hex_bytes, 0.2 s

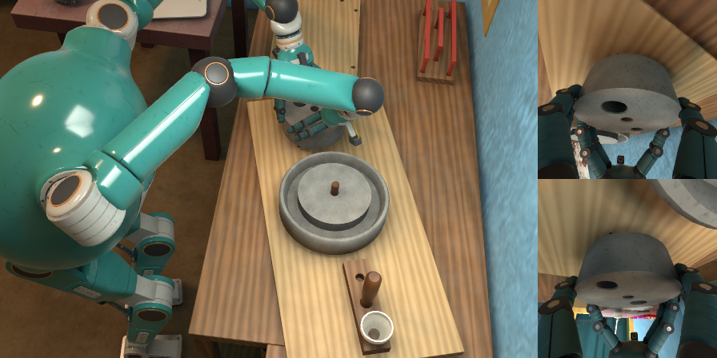R 117 1073 916, -29 84 46, -85 0 -53, 126, tips 0 -76 145, 12 71 147, -12 78 144. L 81 1072 971, 25 88 -40, 84 1 55, 126, tips 0 76 144, 12 -69 147, -12 -77 144. Base. Camera 1960, -1 82 57, 100 1 0

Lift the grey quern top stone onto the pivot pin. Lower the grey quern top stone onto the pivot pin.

7A580179B8077FE7EA1048008008008008008008008008007A87FD79280080080012680080080080080080080080D80C8017FC800
